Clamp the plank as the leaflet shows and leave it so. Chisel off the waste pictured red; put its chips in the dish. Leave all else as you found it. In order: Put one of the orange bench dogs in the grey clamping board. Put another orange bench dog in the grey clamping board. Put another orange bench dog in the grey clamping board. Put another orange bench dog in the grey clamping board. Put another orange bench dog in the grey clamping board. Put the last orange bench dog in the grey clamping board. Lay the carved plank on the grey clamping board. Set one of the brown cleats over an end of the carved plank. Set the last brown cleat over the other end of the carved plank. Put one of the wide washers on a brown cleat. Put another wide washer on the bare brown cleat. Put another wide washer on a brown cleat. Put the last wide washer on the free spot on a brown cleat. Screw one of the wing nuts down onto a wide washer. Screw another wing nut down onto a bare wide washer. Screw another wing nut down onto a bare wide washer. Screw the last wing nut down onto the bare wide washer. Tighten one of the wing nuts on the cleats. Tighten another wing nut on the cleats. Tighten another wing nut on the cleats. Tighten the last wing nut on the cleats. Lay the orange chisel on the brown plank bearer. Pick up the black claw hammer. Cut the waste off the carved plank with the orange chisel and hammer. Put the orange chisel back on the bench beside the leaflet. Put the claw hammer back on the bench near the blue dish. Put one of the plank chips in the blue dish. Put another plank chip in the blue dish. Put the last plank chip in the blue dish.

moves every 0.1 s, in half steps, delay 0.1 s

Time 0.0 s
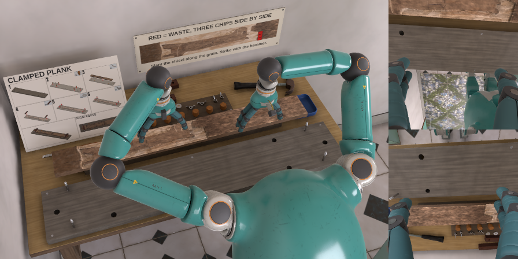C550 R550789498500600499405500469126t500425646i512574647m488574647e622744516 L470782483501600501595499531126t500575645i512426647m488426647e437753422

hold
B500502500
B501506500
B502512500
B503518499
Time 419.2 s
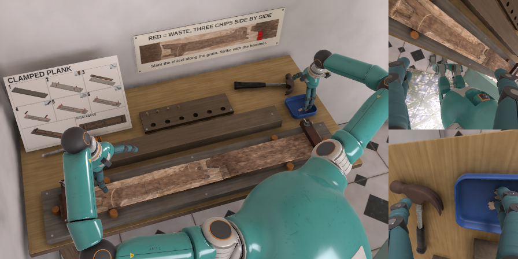C550 R607843585484597521527524407126t500425645i512574647m488574647e659767514 L438779445533590528563457565126t500575645i512426647m488425647e436765366

hold
R500504500
R500504500
R500506500
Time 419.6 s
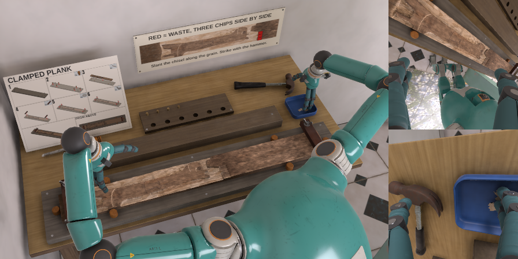C550 R607844585484597521527524407126t500425645i512574646m488574647e659767514 L438779445533590528563457565126t500575645i512426647m488425647e436765366

R500500500
Ri500499500
hold
hold
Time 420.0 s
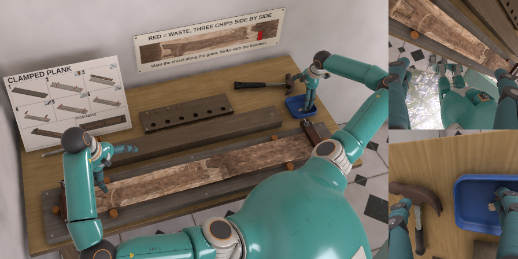C550 R607844585485597520527524407126t500425645i512574646m488574647e659767514 L438779445533590528563457565126t500575645i512426647m488425647e436765366

hold
hold
hold
R501500496
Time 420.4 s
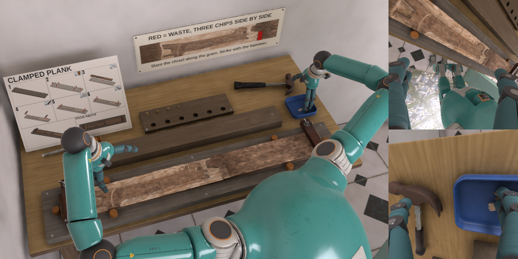C550 R607844585485597521527524407126t500425645i512574646m488574647e659767514 L438779445533590528563457565126t500575645i512426647m488425647e436765366

R501496491
R500486493
R498472496
R496466499
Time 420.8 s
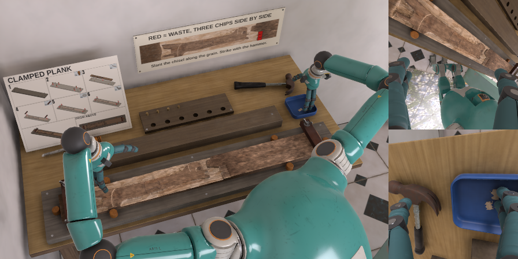C550 R607842583484597521527524407126t500425645i512574646m488574647e660766513 L438779445533590528563457565126t500575645i512426647m488425647e436765366

R494468501
R497480501
hold
hold
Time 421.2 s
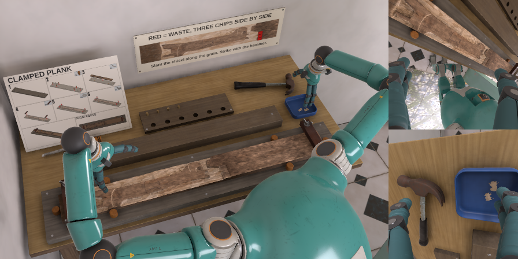C550 R607836583485597521527524407126t500425645i512574646m488574647e660765512 L438779445533590528563457565126t500575645i512426647m488425647e436765366

hold
hold
hold
hold
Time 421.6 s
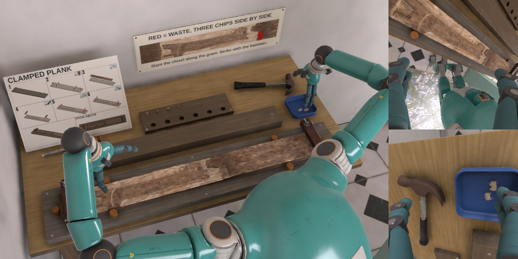C550 R607836583485597521527524407126t500425645i512574646m488574647e660765512 L438779445533590528563457565126t500575645i512426647m488425647e436765366

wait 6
R497488498493500496500t500505500i500494500m500495500
R493474496485500490500t500512500i500487500m500488500
R485466490478500483500t500512500i500488500m500488500
R476462481476498479500t500510500i500489500m500489500
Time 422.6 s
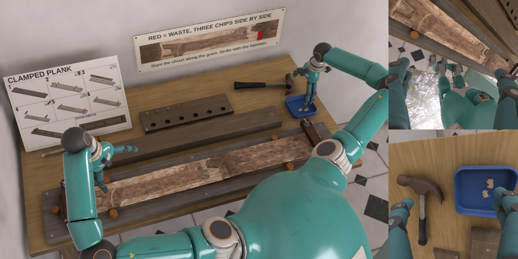C550 R606832582490599514528516405115t500433646i512564647m488565647e657768517 L438779445533590528563457565126t500575645i512426647m488425647e436765366

R458466459483498486500t500507500i500489500m500489500
R439476437493500493500t500506500i500488500m500489500
R428488424t500505500i500489500m500489500
R423498421t500506499i500488496m500489498
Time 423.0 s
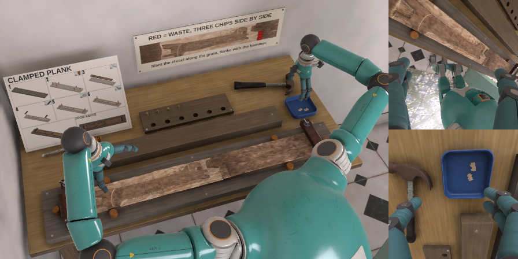C550 R596826572499600504530504405092t500442646i512551647m488552647e653769521 L438779445533590528563457565126t500575645i512426647m488425647e436765366

R421504420t500507500i500488492m500489494
R421504420t500508500i500491491m500488489
R421502420t500509498m500494493
R422502418t500510494i500498495m500496494e461508529
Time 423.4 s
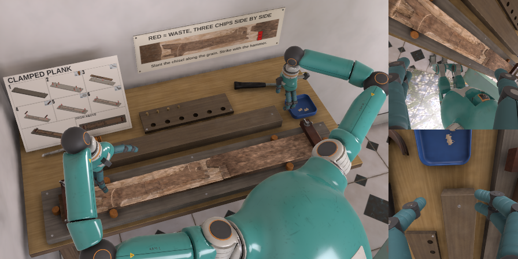C550 R579827554499600504530504405070t500451646i512537639m488537639e648771525 L438779445533590528563457565126t500575645i512426647m488425647e436765366

R420502419t500510491e450510534
R420504419t500508494i500499499m500499499e441514537
R421504420t500510500i500493498m500493498e431514538
R421502420t500500499i500501500m500501500
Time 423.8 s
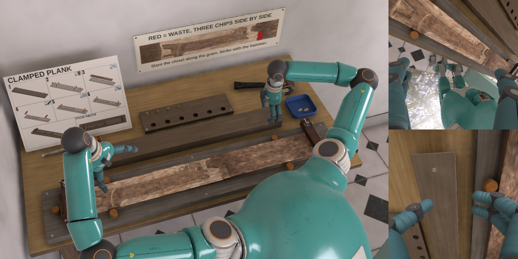C550 R562827536499600504530504405055t500463638i512535635m488535636e635774533 L438780445533590528563457565126t500575645i512426647m488425647e436765366

R422504418t500501498i500499500m500499500
R422504418t500506496i500496499m500496499
R421504420t500499497i500502500m500502500
R423504421e389508517
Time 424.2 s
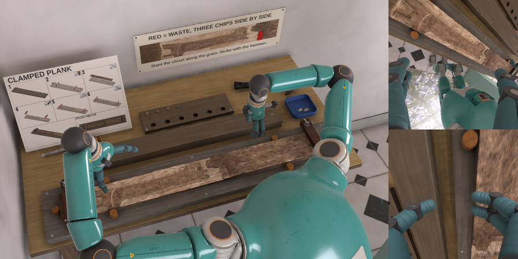C550 R546828519499600504530504405047t500468636i512532635m488531635e614777540 L438779445533590528563457565126t500575645i512426647m488425647e436765366

R422502418i500504501e389500507
R421502417
R424504419
R429504416
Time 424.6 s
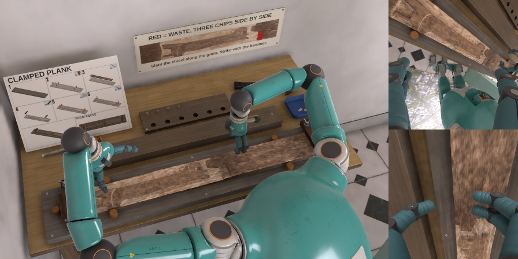C550 R529828501500600503530503405054t500464635i512535635m488535635e588778539 L438779445533590528563457565126t500575645i512426647m488425647e436765366

R450510410
R471514408501500503500
R494514423e444496476
R505512446
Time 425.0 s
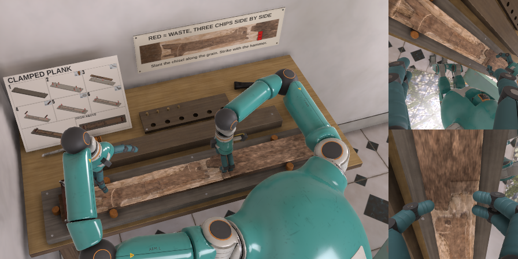C550 R520831482499600504530504405055t500464635i512535635m488535635e570778533 L438779445533590528563457565126t500575645i512426647m488425647e436765366

R506506473
R503502492
hold
hold
